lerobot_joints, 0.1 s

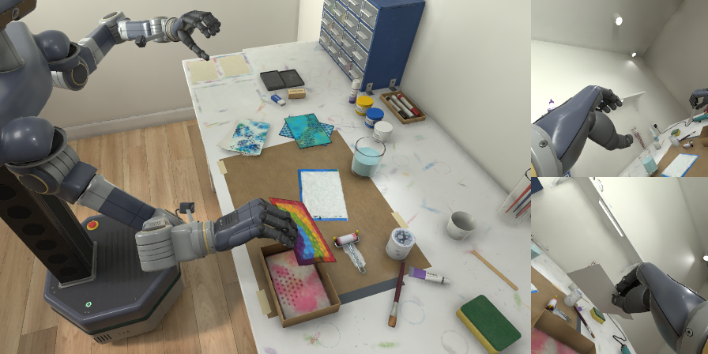R joints 28 53 35 95 43 -76 -59, 539 -531 178, 82 -24 -52, 55 13 82, 0, tips 15 40 125, 22 52 126, 4 50 126, -13 48 122, -28 49 109. L joints 56 92 -73 109 23 5 76, 493 14 289, 47 -81 -34, -17 29 -94, 61, tips 15 -9 125, 21 -84 125, 4 -85 125, -13 -85 121, -28 -87 109. Torso joints 330. Camera 392 -879 728, 19 66 -73, 96 -28 0
{"right_j1.pos": 28.2, "right_j2.pos": 52.6, "right_j3.pos": 35.3, "right_j4.pos": 95.3, "right_j5.pos": 43.2, "right_j6.pos": -76.3, "right_j7.pos": -59.2, "right_grip.pos": 0, "right_thumb_x.pos": 15.2, "right_thumb_y.pos": 39.7, "right_thumb_z.pos": 125.0, "right_index_x.pos": 21.6, "right_index_y.pos": 52.0, "right_index_z.pos": 125.8, "right_middle_x.pos": 3.9, "right_middle_y.pos": 50.2, "right_middle_z.pos": 125.9, "right_ring_x.pos": -12.9, "right_ring_y.pos": 47.6, "right_ring_z.pos": 121.7, "right_little_x.pos": -28.0, "right_little_y.pos": 48.6, "right_little_z.pos": 109.4, "left_j1.pos": 55.8, "left_j2.pos": 91.7, "left_j3.pos": -72.5, "left_j4.pos": 108.7, "left_j5.pos": 23.5, "left_j6.pos": 5.4, "left_j7.pos": 75.7, "left_grip.pos": 63, "left_thumb_x.pos": 14.7, "left_thumb_y.pos": -9.0, "left_thumb_z.pos": 124.5, "left_index_x.pos": 21.1, "left_index_y.pos": -84.4, "left_index_z.pos": 125.2, "left_middle_x.pos": 4.1, "left_middle_y.pos": -85.0, "left_middle_z.pos": 125.0, "left_ring_x.pos": -12.7, "left_ring_y.pos": -85.2, "left_ring_z.pos": 121.4, "left_little_x.pos": -27.7, "left_little_y.pos": -87.1, "left_little_z.pos": 109.1, "t1.pos": 330.2}

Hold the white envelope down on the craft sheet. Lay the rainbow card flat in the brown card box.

{"right_j1.pos": 26.3, "right_j2.pos": 48.0, "right_j3.pos": 35.2, "right_j4.pos": 97.6, "right_j5.pos": 38.6, "right_j6.pos": -69.1, "right_j7.pos": -61.2, "right_grip.pos": 0, "right_thumb_x.pos": 16.0, "right_thumb_y.pos": 47.7, "right_thumb_z.pos": 122.1, "right_index_x.pos": 20.9, "right_index_y.pos": 46.6, "right_index_z.pos": 123.9, "right_middle_x.pos": 4.1, "right_middle_y.pos": 47.5, "right_middle_z.pos": 124.7, "right_ring_x.pos": -12.6, "right_ring_y.pos": 47.0, "right_ring_z.pos": 122.0, "right_little_x.pos": -27.9, "right_little_y.pos": 48.5, "right_little_z.pos": 109.4, "left_j1.pos": 55.8, "left_j2.pos": 91.7, "left_j3.pos": -72.5, "left_j4.pos": 108.7, "left_j5.pos": 23.5, "left_j6.pos": 5.4, "left_j7.pos": 75.7, "left_grip.pos": 63, "left_thumb_x.pos": 14.8, "left_thumb_y.pos": -9.1, "left_thumb_z.pos": 124.5, "left_index_x.pos": 21.0, "left_index_y.pos": -84.9, "left_index_z.pos": 125.8, "left_middle_x.pos": 3.5, "left_middle_y.pos": -84.3, "left_middle_z.pos": 125.8, "left_ring_x.pos": -12.6, "left_ring_y.pos": -84.9, "left_ring_z.pos": 121.5, "left_little_x.pos": -27.0, "left_little_y.pos": -87.2, "left_little_z.pos": 108.9, "t1.pos": 330.2}
